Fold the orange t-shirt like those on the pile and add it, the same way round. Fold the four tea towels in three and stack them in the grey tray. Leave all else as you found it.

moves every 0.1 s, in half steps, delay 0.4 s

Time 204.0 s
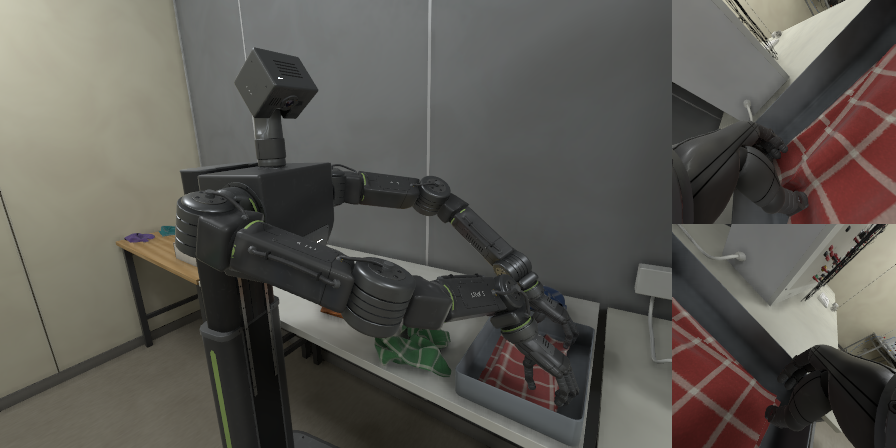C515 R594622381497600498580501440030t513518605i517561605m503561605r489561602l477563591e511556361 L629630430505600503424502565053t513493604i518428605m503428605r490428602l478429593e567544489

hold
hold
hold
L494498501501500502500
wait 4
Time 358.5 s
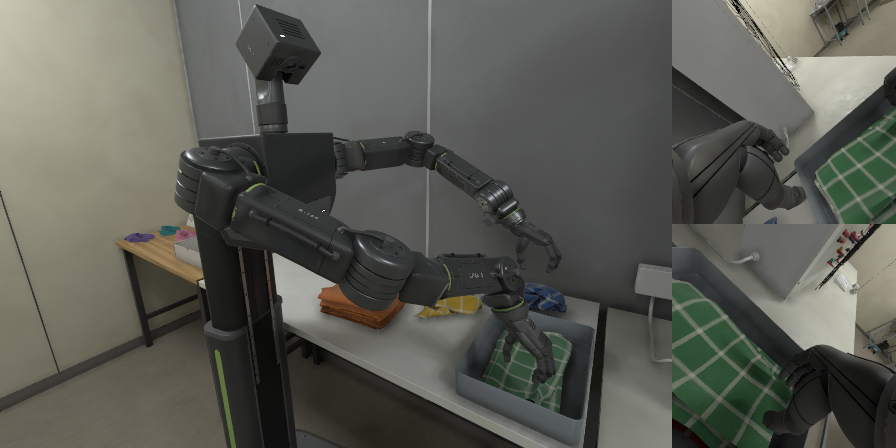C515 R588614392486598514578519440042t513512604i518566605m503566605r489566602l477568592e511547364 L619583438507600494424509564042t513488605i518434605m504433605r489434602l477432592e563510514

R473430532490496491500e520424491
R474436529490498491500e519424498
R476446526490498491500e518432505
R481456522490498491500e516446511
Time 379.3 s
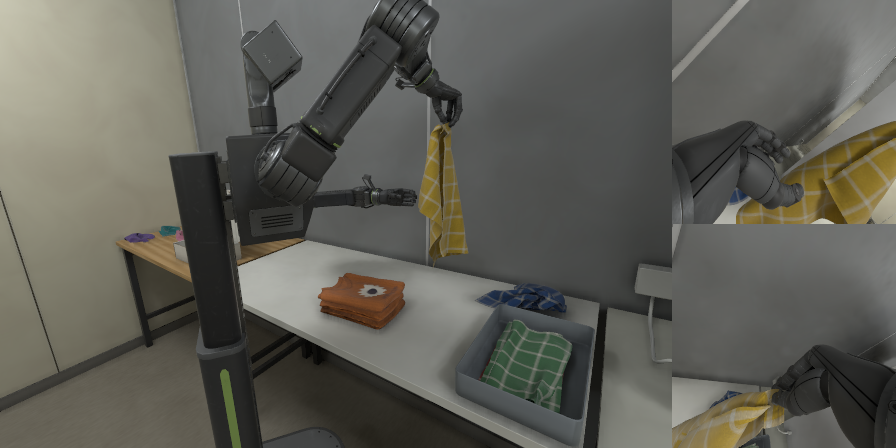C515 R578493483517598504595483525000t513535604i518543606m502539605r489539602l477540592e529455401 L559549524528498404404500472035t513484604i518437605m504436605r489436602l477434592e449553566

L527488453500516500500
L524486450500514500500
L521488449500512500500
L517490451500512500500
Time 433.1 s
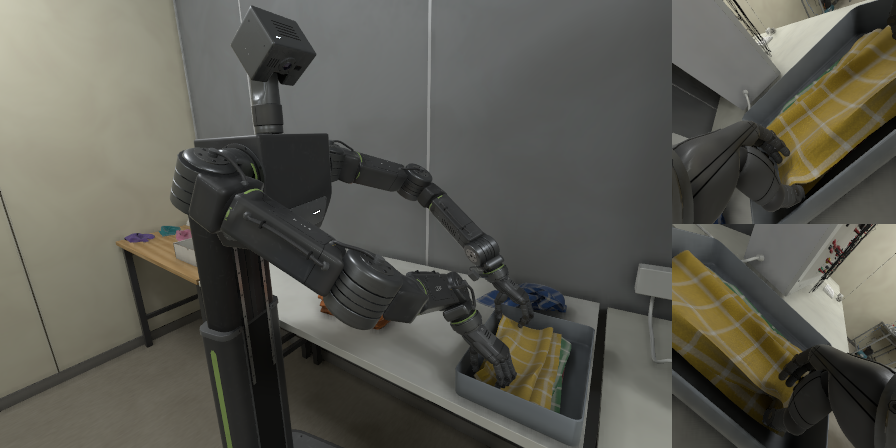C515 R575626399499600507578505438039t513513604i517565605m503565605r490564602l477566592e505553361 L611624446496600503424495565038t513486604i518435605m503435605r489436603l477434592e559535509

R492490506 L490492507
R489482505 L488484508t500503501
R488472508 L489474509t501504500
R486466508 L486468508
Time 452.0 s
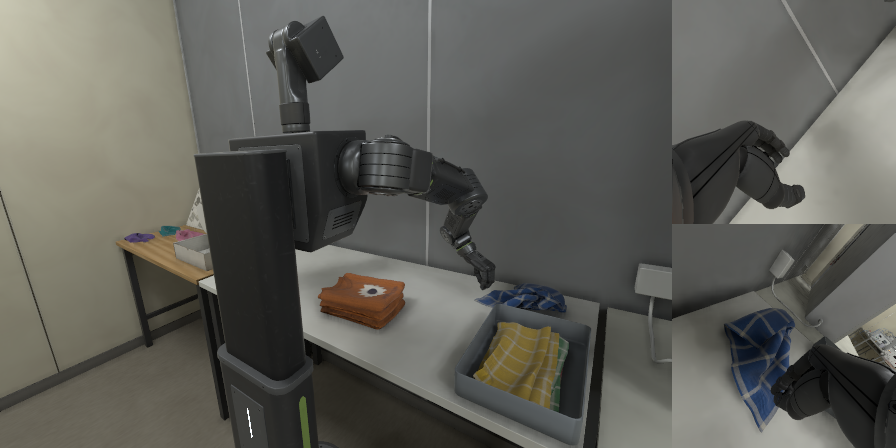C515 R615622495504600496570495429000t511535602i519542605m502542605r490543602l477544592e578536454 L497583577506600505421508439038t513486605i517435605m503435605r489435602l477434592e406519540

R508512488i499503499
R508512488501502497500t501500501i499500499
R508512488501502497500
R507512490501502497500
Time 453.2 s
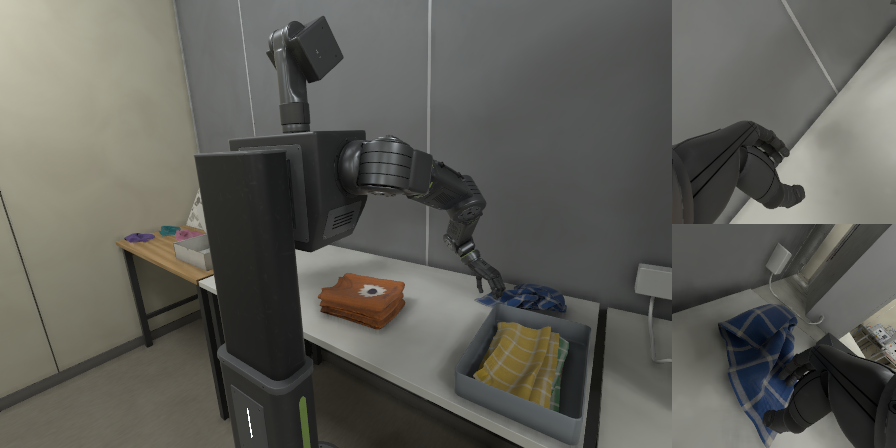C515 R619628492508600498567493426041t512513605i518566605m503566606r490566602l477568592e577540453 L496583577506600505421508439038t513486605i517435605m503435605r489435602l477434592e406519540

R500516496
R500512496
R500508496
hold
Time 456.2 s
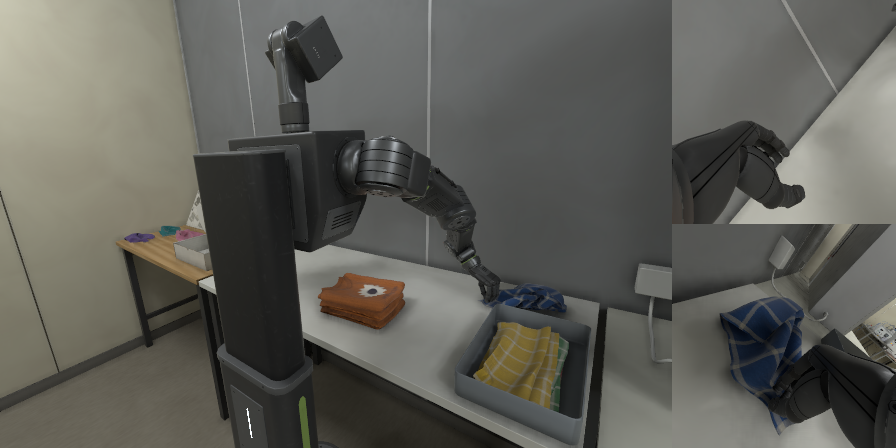C515 R619632492508600499567494426001t513527605i518541605m503539606r490538602l477541592e572546455 L496583577507600505421508439038t513486605i517435605m503435605r489435602l477434592e406519540

R501504493
R502504490t503532485
R504504489
R504504489i497485492
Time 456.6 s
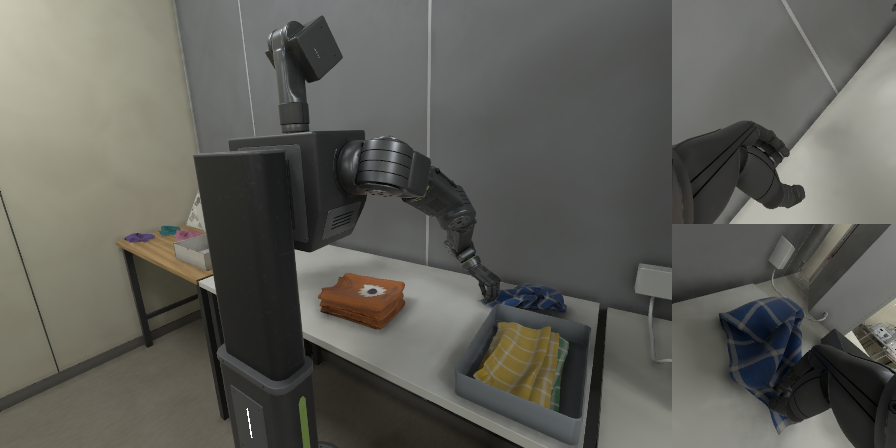C515 R619633492508600499567494426000t513527605i518540605m505540606r490538602l477540591e572546454 L496583577507600505421508439038t513486605i517435605m503435605r489435602l477434592e406519540

R504504489
R504504489i497484492
R504504489
R504504489
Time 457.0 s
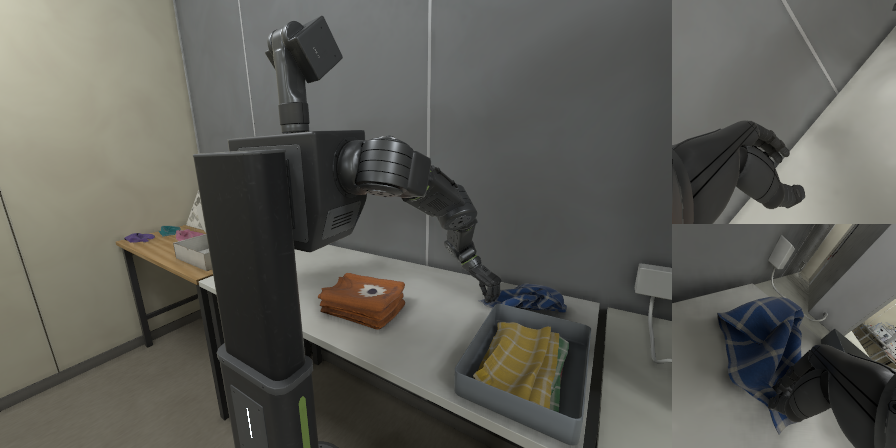C515 R620633491508600499567494426000t513528605i518540605m505540606r490538602l477540591e573546454 L496583577507600505421508439038t513486605i517435605m503435605r489435602l477434592e406519540

R504504489
hold
R502504490
R502504490
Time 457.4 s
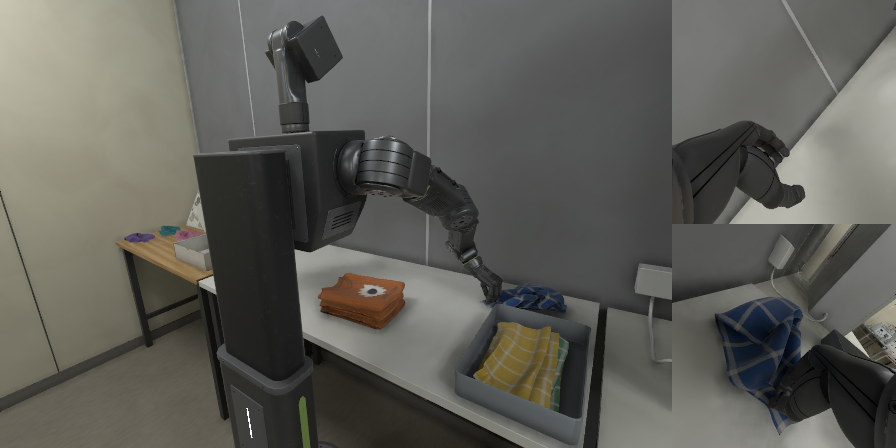C515 R620633490508600499567493426000t513528605i518541605m505540606r490538602l477540591e574546453 L496583577507600505421508439038t513486605i517435605m503435605r489435602l477434592e406519540

R503504492
hold
R501504493
hold
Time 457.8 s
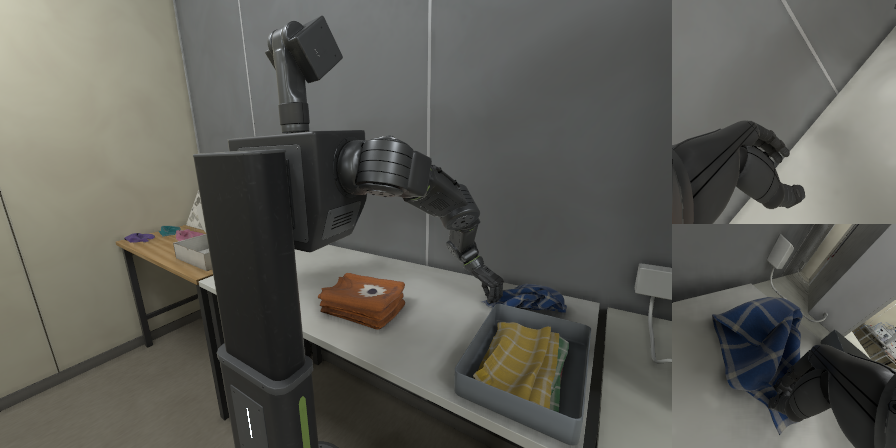C515 R621633490508600499567493426000t513528605i518541605m505540606r490538602l477540591e574546453 L496583577507600505421508439038t513486605i517435605m503435605r489435602l477434592e406519540

hold
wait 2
R500502496
R500498496
R500496496
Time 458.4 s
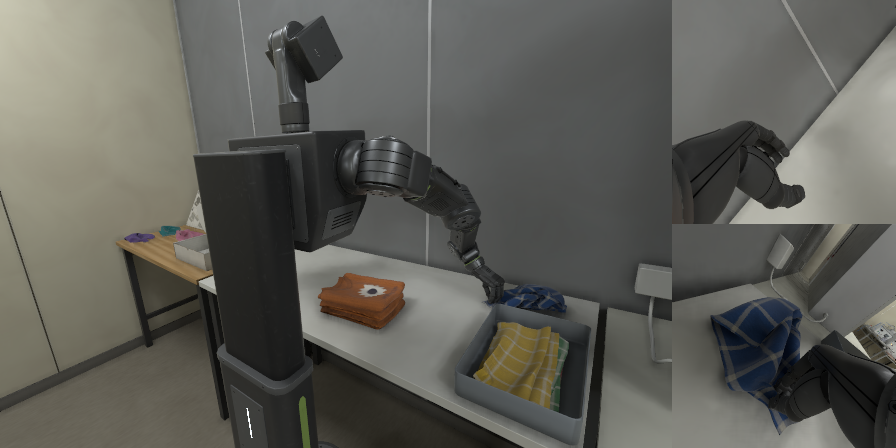C515 R621633489508600499567493426000t513528605i518541605m505540606r490538602l477540591e575545453 L496583577507600505421508439038t513486605i517435605m503435605r489435602l477434592e406519540

R499490494499498498500
R499482494499496498500
R498472495500494500500m499489494e524466494
R498462496500494500500
R500458496500494500500
R500456496500494500500
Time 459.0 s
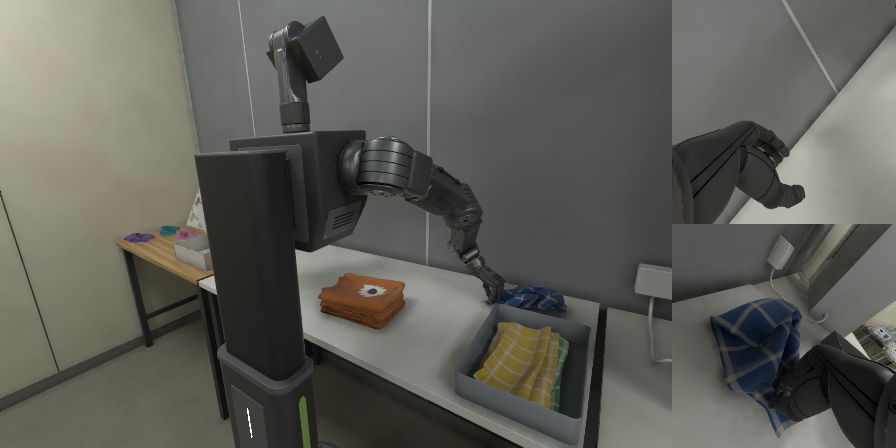C515 R621632489509600498568493427000t513528605i518540605m505540606r490538602l477540591e576544452 L497583577506600505421508439038t513486605i517435605m503435605r489435602l477434592e406519540

R500456496500494500500
R500456496500494500500
R500462496500494500500
R500470496501494502500
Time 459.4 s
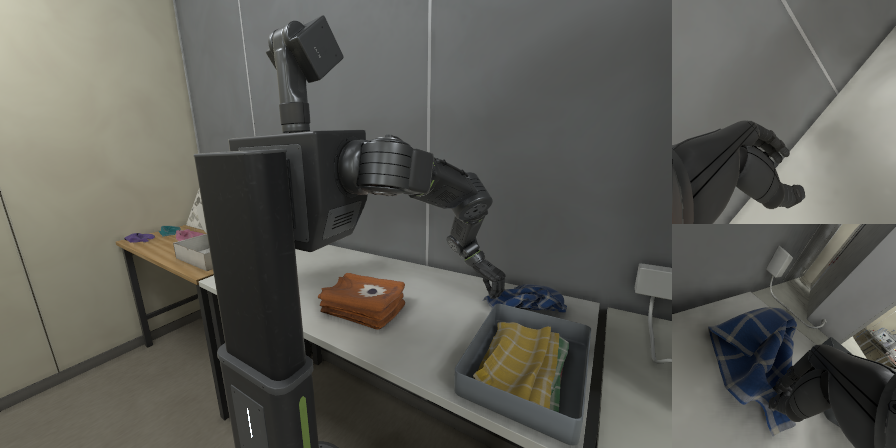C515 R621626489509600499570493429000t513528605i518540605m504541606r490538602l477540591e580538451 L496583577506600505421508439038t513486605i517435605m503435605r489435602l477434592e406519540

R500480496
hold
hold
hold
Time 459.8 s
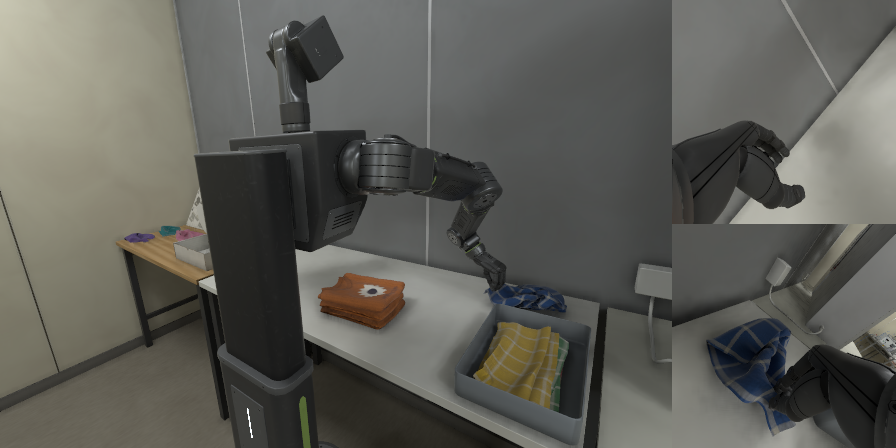C515 R622620489509600499573493432000t513528605i518540605m504541606r490538602l477540591e584532448 L497583577506600505421508439038t513486605i517435605m503435605r489435602l477434592e406519540

hold
R501486497500496500500 L500496496497500497500t500502500i500498500m500498500r500498500l500497500
R501472497499492498500 L502494495493498494500
R501456497497488499500 L502492495490498491500l500498500
R501448497498486501500e516456486 L504490494487498490500
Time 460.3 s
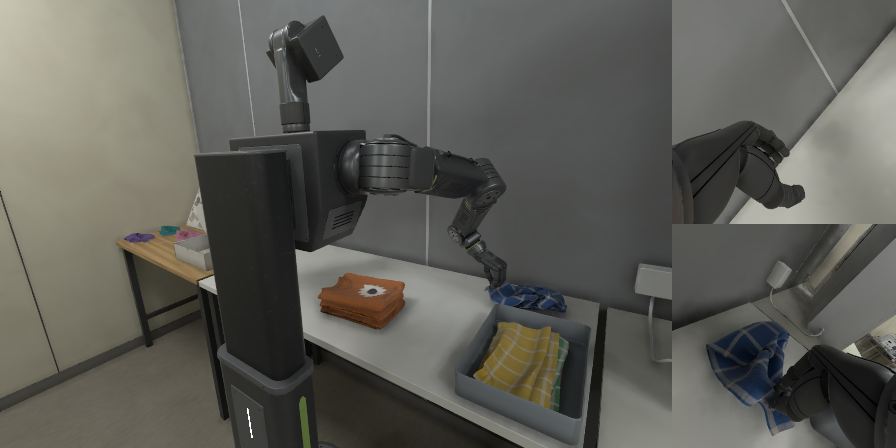C515 R622618489508600499574493433000t513528605i518540605m504541606r490538602l477540591e586530447 L497583577506600505421508439038t513486605i517435605m503435605r489435602l477434592e406519540

R504438498498486501500e516450486 L504490494487498490500
R504432498500486500500e517444479 L506490493487498490500
R504424498500486500500e517444479 L505488491487498490500
R504420498500486500500e517446475 L505488491487498490500
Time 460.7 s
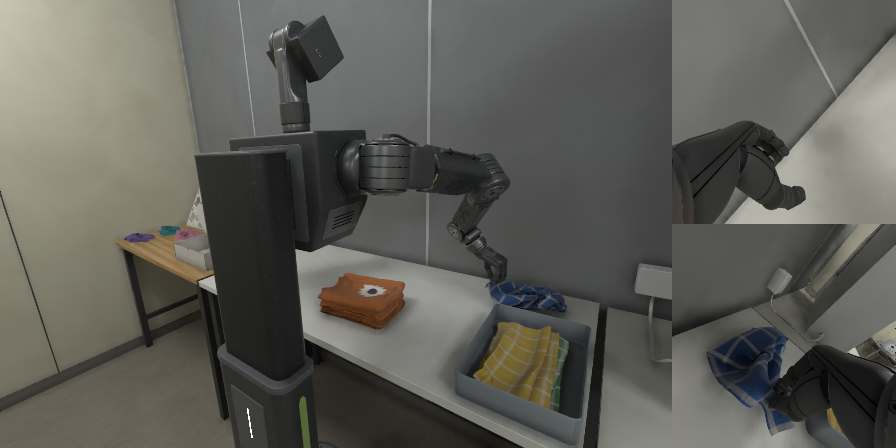C515 R622613489509600499577492437000t513528605i518540605m504541607r490538602l477540591e588525445 L497582577510599500422508438042t513488605i517434605m503433605r489433602l477431592e405519540

R504416498498486501500e513444475 L507486490487498490500
R503416497498486501500e510442478 L507486490489498490500
R503416497497486499500e505440482 L507486490489498490500
R503416497497486499500e503438481 L509486490487498490500
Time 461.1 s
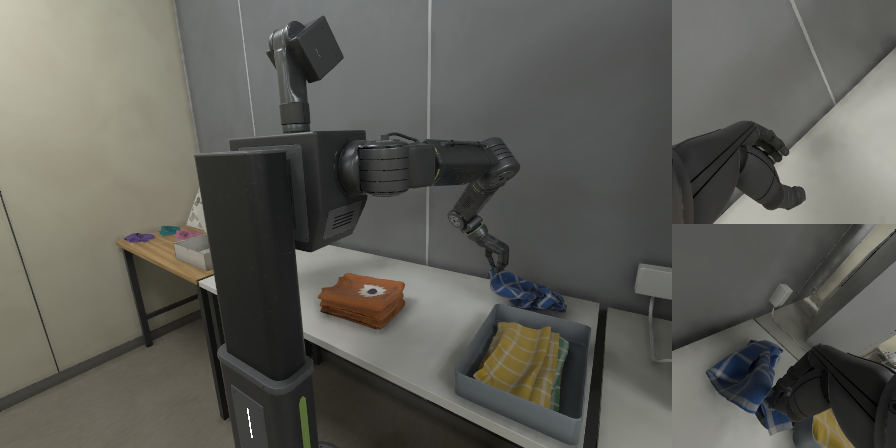C515 R623602489509600500582492443000t513528605i518540605m504541607r490538602l477540591e591516441 L498580576515599493423508436042t513488605i517434605m503433605r489433602l477431592e405519540

R501416497497486499500e500440480 L508486488487498490500
R501420497498486501500e499442478 L510484487486498489500
R499424498500482500500e498446477 L510484487485498487500
R497424499499480498500e498448475 L510482487483498486500
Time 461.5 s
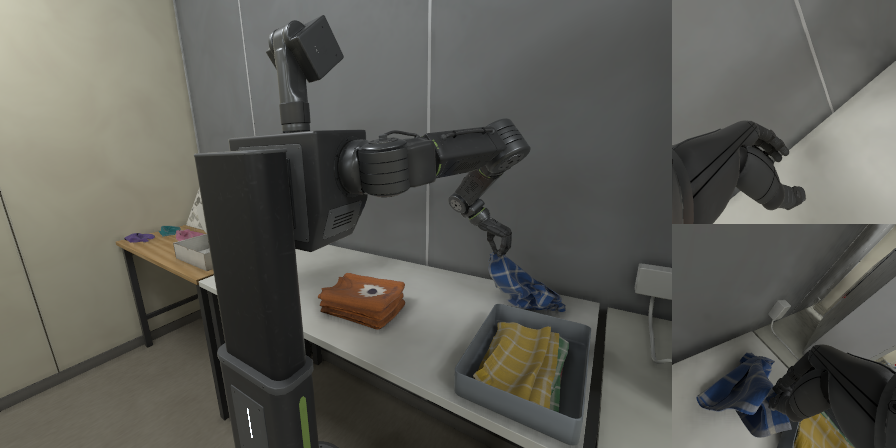C515 R623590489509600499586492449000t513528605i518540605m504541607r490538602l477540591e592508438 L499579574520597488424508435042t513488605i517434605m503433605r489433602l477431592e405518539

R496426500499478498500e498454475 L511482484480498485500
R494424501497478499500e497454473 L512482484479498483500
R490424502497478499500e495456474 L515482480477498482500
R488424503497476499500e493456475 L517480479477498482500
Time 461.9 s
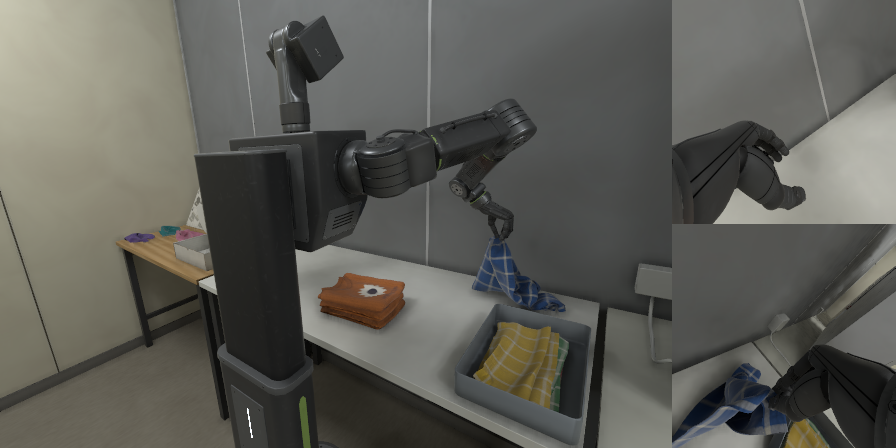C515 R623576489510600500590491458000t513528605i518540605m504541607r490538602l477540591e592496433 L501576572528594479426507433042t513488605i517434605m503433605r489433602l477431592e404518539

R486424504499476498500e491458475 L518478477477498482500
R485424507499476498500e485450481 L518478477479498483500
R482424508499476498500e478442486 L519478474479498483500
R480424509497478497500 L521478473479498483500
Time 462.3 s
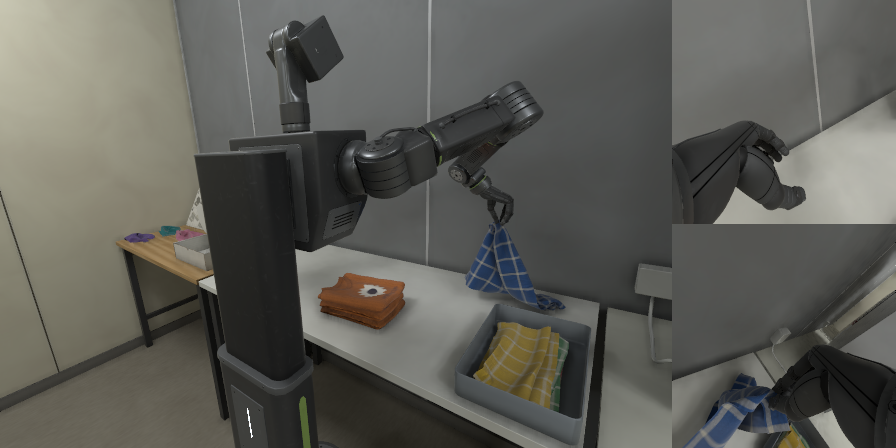C515 R622564490511599500595490470000t513528605i518540605m504541607r490538602l477540591e592489428 L504573569536588468427506432042t513488605i517434605m503433605r489433602l477431592e404518539

R478424510497478499500 L521478473477498484500
R480426509497478499500 L521478473477496482500
R480428509499476498500 L521478473477496482500
R478430510499476498500 L522478471478496481500
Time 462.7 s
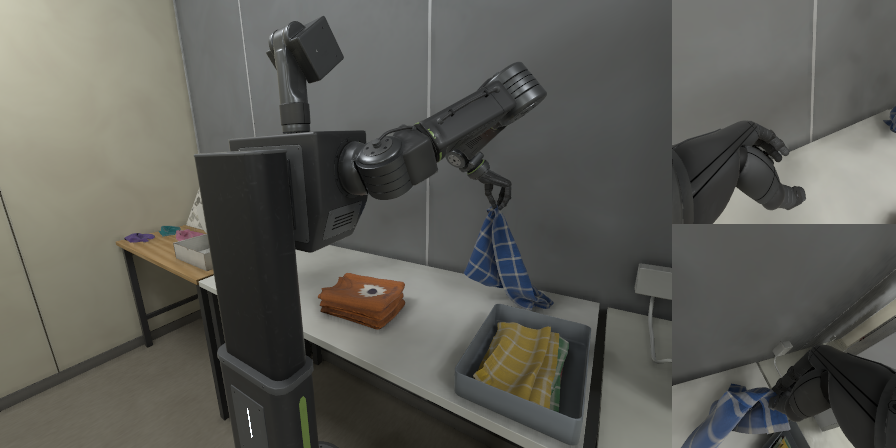C515 R619552491512599500598488483000t514528605i518540605m504541607r490538602l477540591e589480425 L507569566545579459428505430042t513488605i517434605m503433605r489433602l477431592e404519539

R476430511499476498500e486470482 L522480471479498483500
R474432511499476498500e485470485 L520480471479498483500
R474436511499476498500 L519482474477498484500
R474438511499476498500 L519484474479498483500
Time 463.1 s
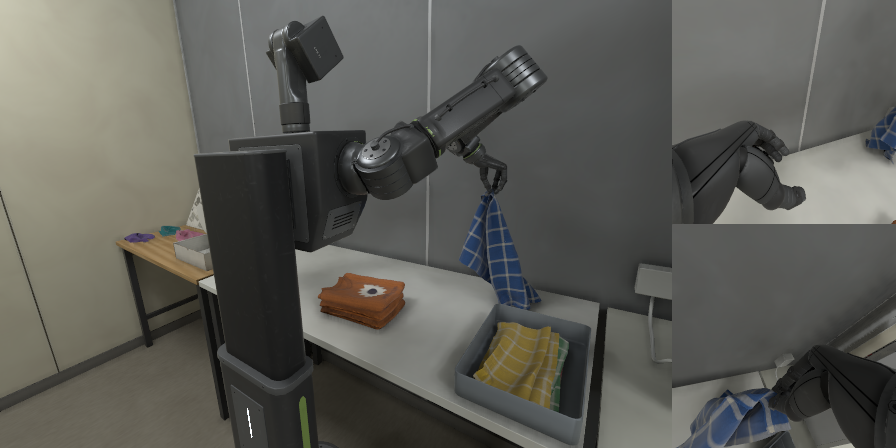C515 R616540493513599501599487496000t514528605i518540605m504541607r490538602l477540591e587475421 L511566561553569450430502429042t513488605i517434605m503433605r489433602l477431592e404521539

R474440510499478498500 L519484474479498483500
R472440510499478498500 L519486474483498481500
R468442512499476498500 L519484474484496483500
R463440514499476498500 L519486474486496482500
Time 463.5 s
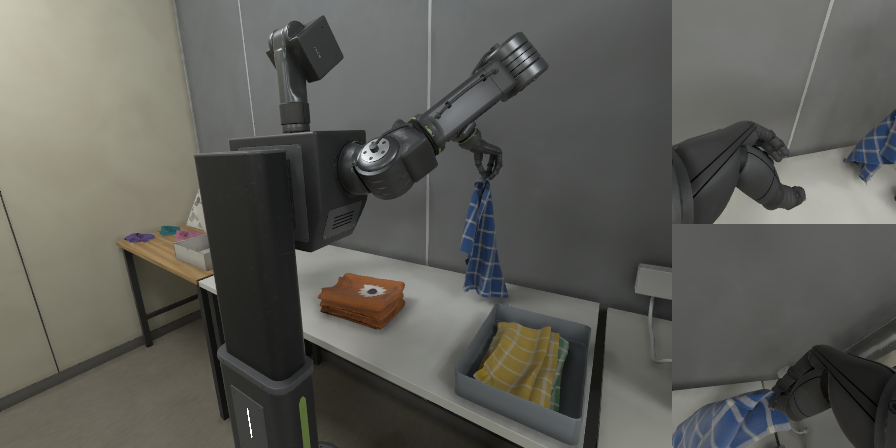C515 R613531495514599502599486508000t514528605i518540605m504541607r490538602l477540591e585471418 L514563558559559444431501428042t513488605i517434605m503433605r489433602l477431592e404522539

R457440517500476500500e482478495 L521486473486496482500
R454440519502476499500e481476497 L521486473486496482500
R452442521502476499500 L521486473486496482500
R450442520502476499500e475472502 L521486473486496482500
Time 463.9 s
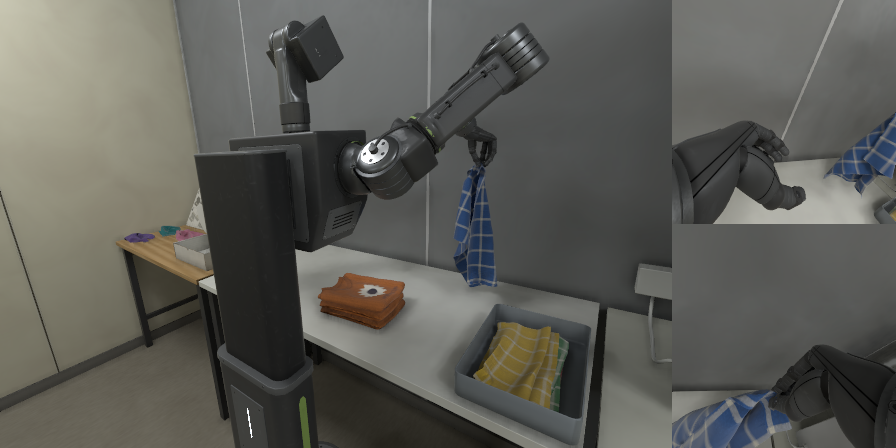C515 R608521497514599503597485520000t514528605i518540605m504541607r490538602l477540591e584468416 L518560554565547440432500427042t513488605i517434605m503433605r489433602l477431592e404525539

R448444521501476497500e469466503 L520488471484498483500
R448444521502476499500e469466503 L521488473485498485500
R447448519502476499500 L519488474485498485500
R449450518500476500500 L520488476486496482500
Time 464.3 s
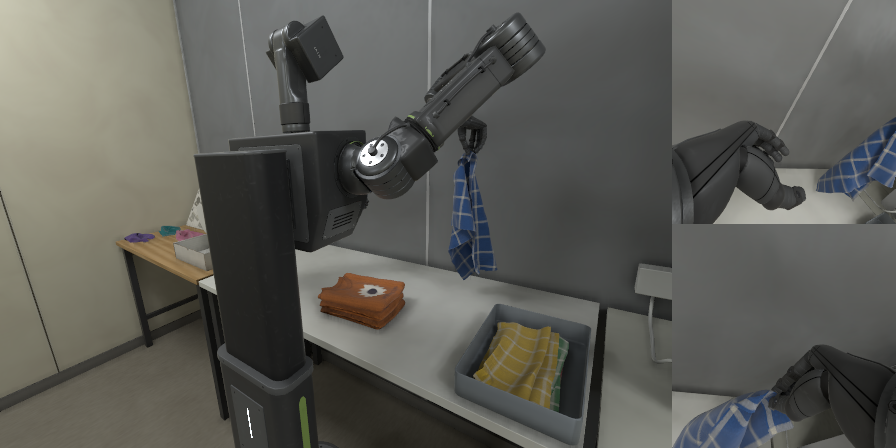C515 R601512501514599505593485533000t514528605i518540605m504541607r490538602l477540591e581464414 L521558550570536438434501425042t513488605i517434605m503433605r489433602l477431592e405529538

R453454517500476500500 L518490477486496482500
R457458517499476498500 L516492477486496482500e509558481
R459462516501476497500 L514494478486496482500e510560478
R463466514502478499500 L513494481486496482500e511562475
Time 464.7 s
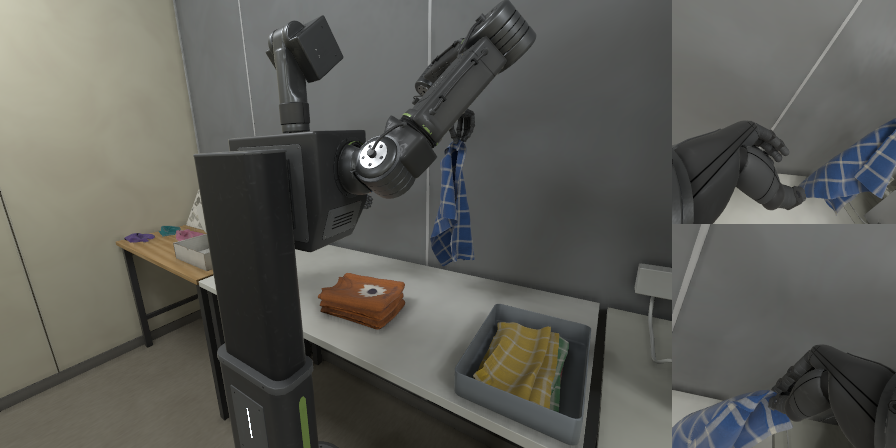C515 R592502505514599508587484546000t514528605i518540605m504541607r490538602l477540591e576459414 L525556546574522436435500424042t513488605i517434605m503433605r489433602l477431592e407536537

R469470509502478499500 L511494484486496482500e510560474
R476474506502478499500 L508494488486496484500e510558474
R486482502 L505496491489498490500
R491490500500490500500
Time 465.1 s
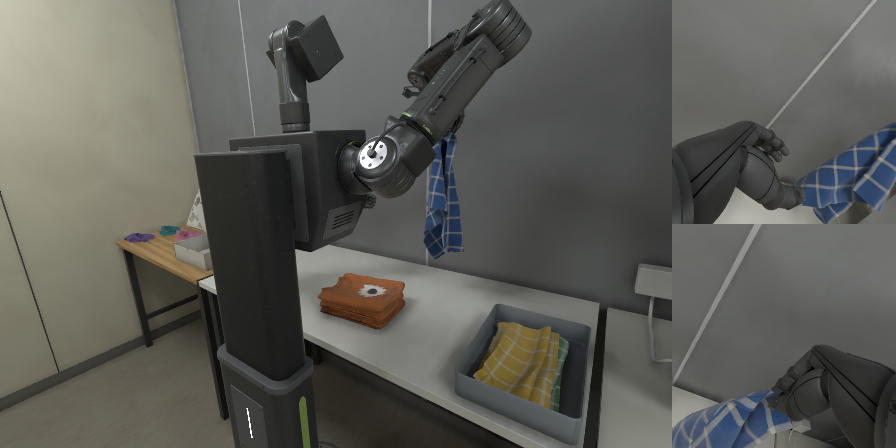C515 R585496508514599509580483557000t514528605i518540605m504541607r490538602l477540591e574457415 L528554543577510437436501423042t513488605i517434605m503433605r489433602l477431592e408545534

hold
hold
hold
hold
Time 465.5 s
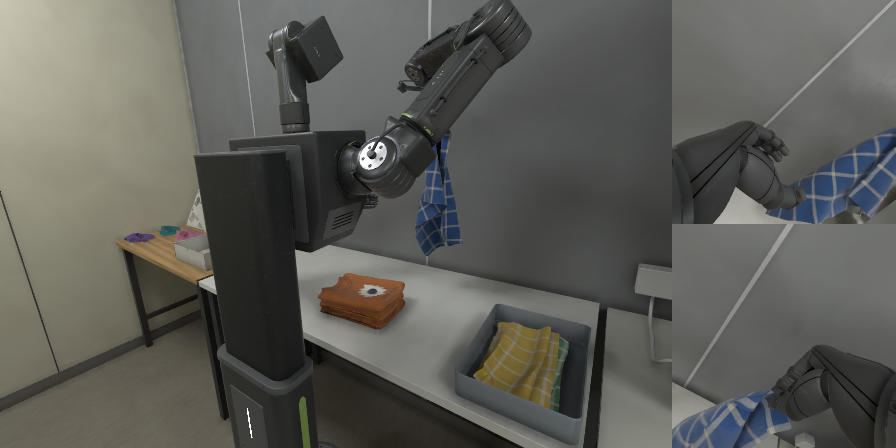C515 R582493509513598511574483565000t514528605i518540605m504541607r490538602l477540591e574457414 L529553541578501437437500422042t513488605i517434605m503433605r489433602l477431592e409552531

hold
hold
hold
hold
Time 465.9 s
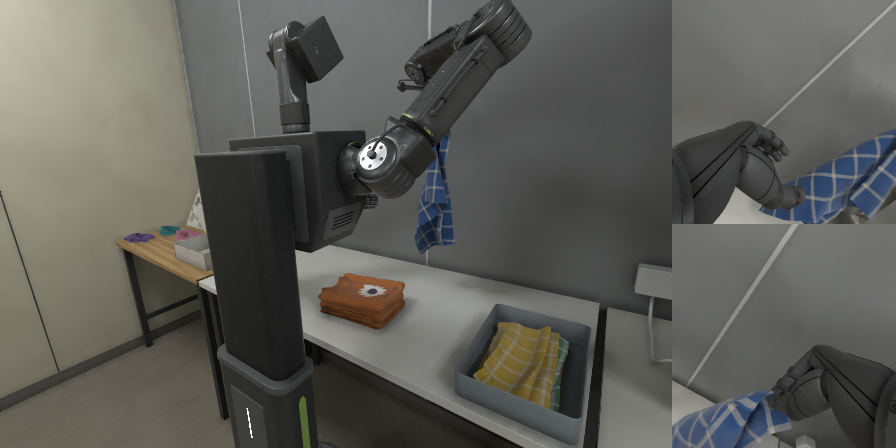C515 R582493509513599511574483565000t514528605i518540605m504541607r490538602l477540591e574457414 L529553541578500437437500422042t513488605i517434605m503433605r489433602l477431592e409552530

hold
hold
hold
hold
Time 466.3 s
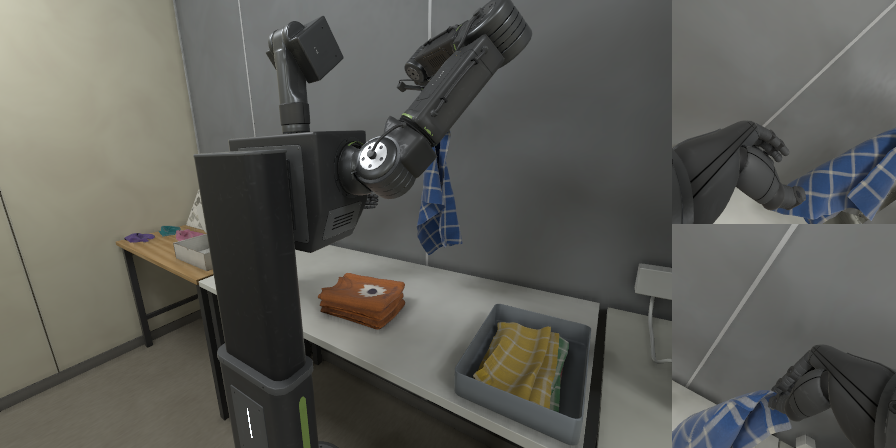C515 R582493509513599511574483565000t514528605i518540605m504541607r490538602l477540591e574457414 L529553541578500437437500422042t513488605i517434605m503433605r489433602l477431592e409552530

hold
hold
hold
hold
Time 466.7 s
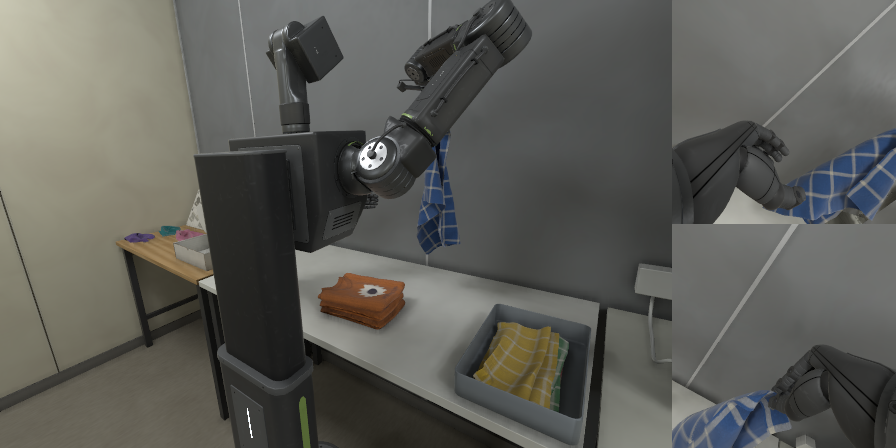C515 R582493509513599511574483565000t514528605i518540605m504541607r490538602l477540591e574457414 L529553541578500437437500422042t513488605i517434605m503433605r489433602l477431592e409552530

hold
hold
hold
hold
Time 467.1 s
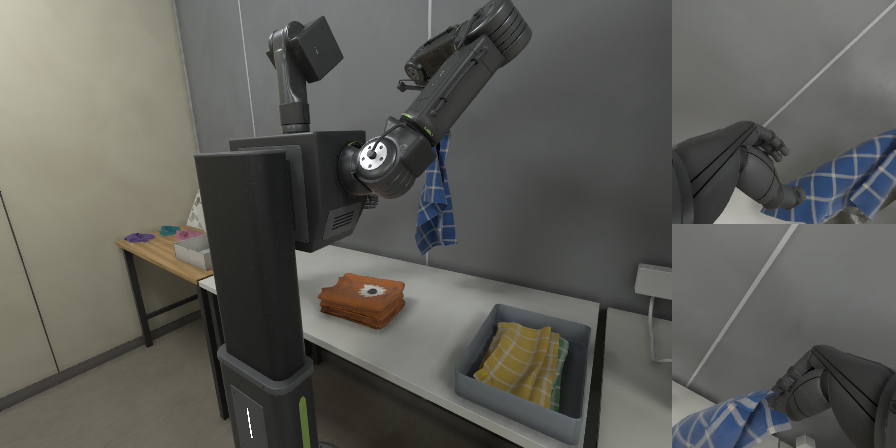C515 R582493509513599511574483565000t514528605i518540605m504541607r490538602l477540591e574457414 L529553541578500437437500422042t513488605i517434605m503433605r489433602l477431592e409552530

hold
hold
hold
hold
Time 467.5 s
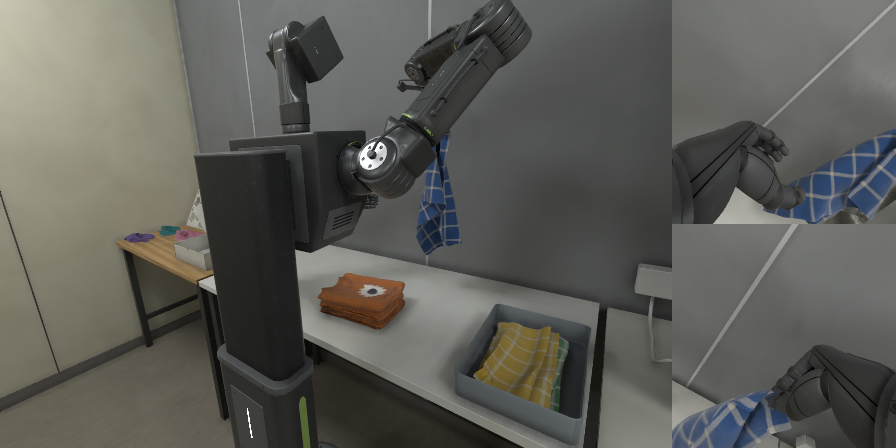C515 R582493509513599511574483565000t514528605i518540605m504541607r490538602l477540591e574457414 L529553541578500437437500422042t513488605i517434605m503433605r489433602l477431592e409552530

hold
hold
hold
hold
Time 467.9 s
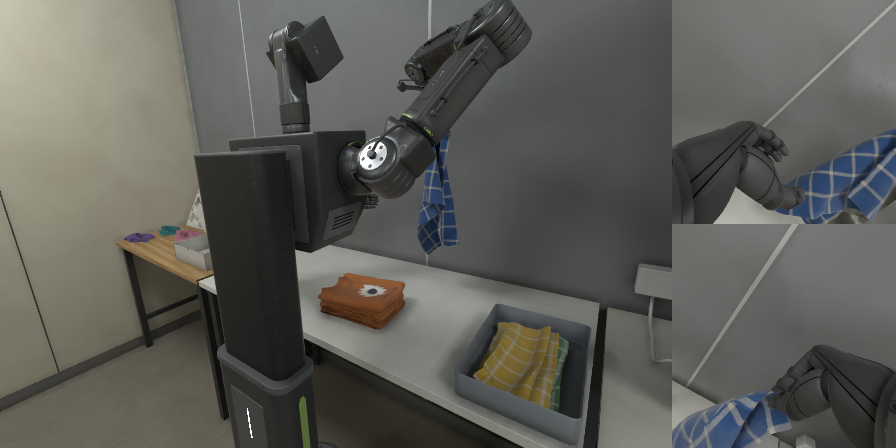C515 R582493509513599511574483565000t514528605i518540605m504541607r490538602l477540591e574457414 L529553541578500437437500422042t513488605i517434605m503433605r489433602l477431592e409552530

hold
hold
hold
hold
